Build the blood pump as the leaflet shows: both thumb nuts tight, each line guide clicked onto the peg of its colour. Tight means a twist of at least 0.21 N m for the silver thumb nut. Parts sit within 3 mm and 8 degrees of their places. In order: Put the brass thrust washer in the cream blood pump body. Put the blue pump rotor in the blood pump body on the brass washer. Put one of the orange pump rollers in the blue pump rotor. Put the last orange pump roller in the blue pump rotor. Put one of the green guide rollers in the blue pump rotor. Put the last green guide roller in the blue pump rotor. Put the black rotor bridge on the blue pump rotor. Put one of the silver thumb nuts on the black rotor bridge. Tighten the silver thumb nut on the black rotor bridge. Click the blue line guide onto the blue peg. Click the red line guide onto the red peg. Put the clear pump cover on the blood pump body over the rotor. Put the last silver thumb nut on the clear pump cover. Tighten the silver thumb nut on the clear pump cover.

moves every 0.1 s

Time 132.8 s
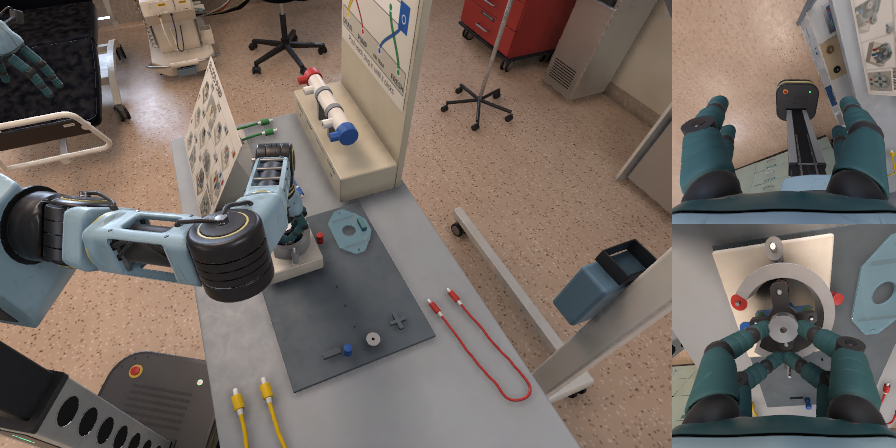C551 R468685387500600500599500516022t518481631i519519631m481506627r481494627e465604315 L324625445500600500599500484112t519566631i519434631m481434631r481566631e260603418

R486499502500581500500
R487499505500581500500
R488499508500581500500
R490499510500581500500e505509508
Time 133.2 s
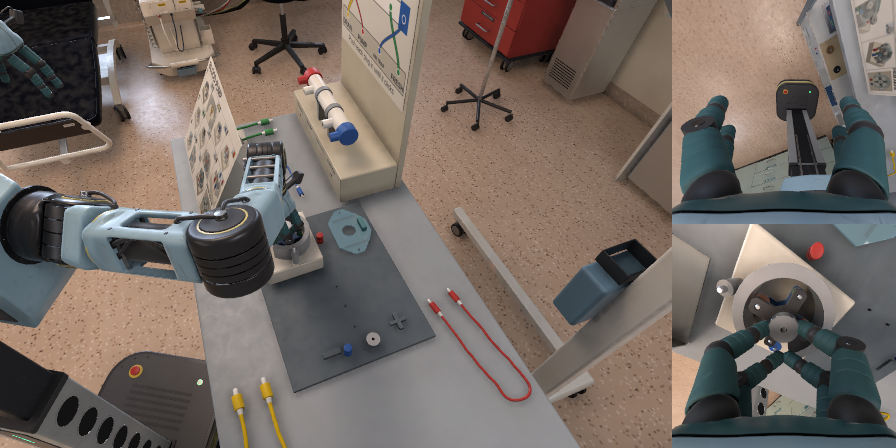C551 R464685389500600500574500433022t518481631i519519631m481506627r481494627e465603317 L324625445500600500599500484112t519566631i519434631m481434631r481566631e260603418

R493499511500581500500e505510509
R496499512500581500500e506513510
R499499512500581500500
R501499512500581500500
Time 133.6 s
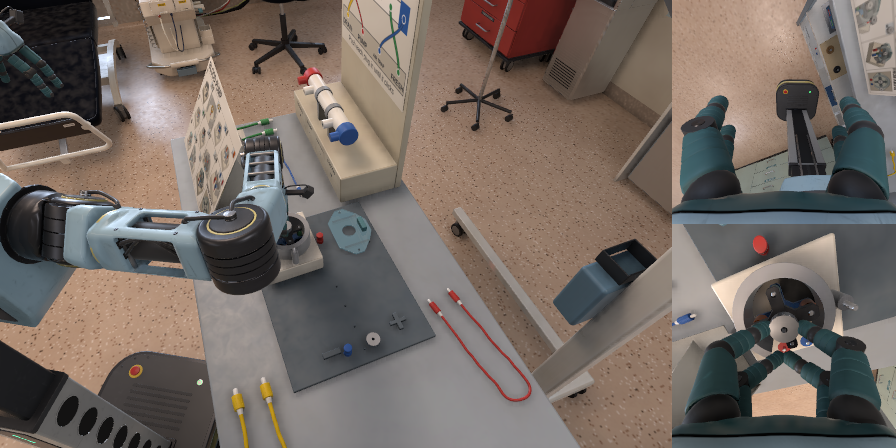C551 R463685392500600500494500400022t518481631i519519631m481506627r481494627e467607320 L324625445500600500599500484112t519566631i519434631m481434631r481566631e260602418

R504499511500581500500
R506499510500581499500
R509499508500582499500
R510499506500581499500
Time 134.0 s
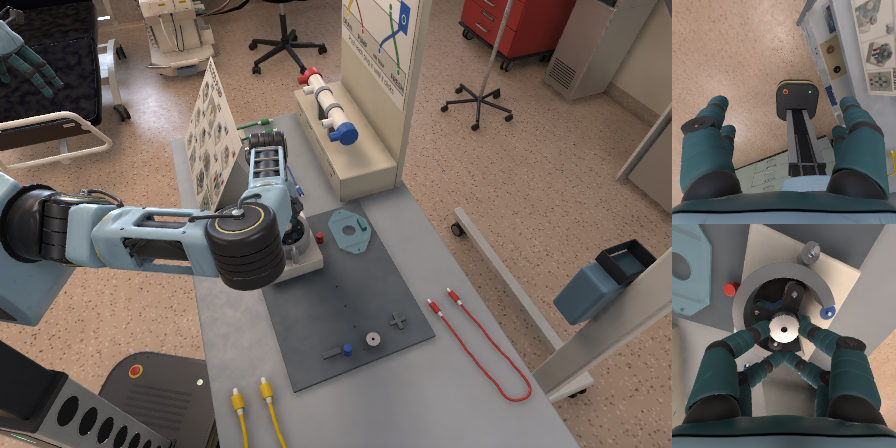C551 R465685396500600500418500442022t518481631i519519631m481506627r481494627e468609322 L324625445500600500599500484112t519566631i519434631m481434631r481566631e260602418

R511499503500581500500
R512499500500581500500
R512499497500581500500
R511499494500581499500
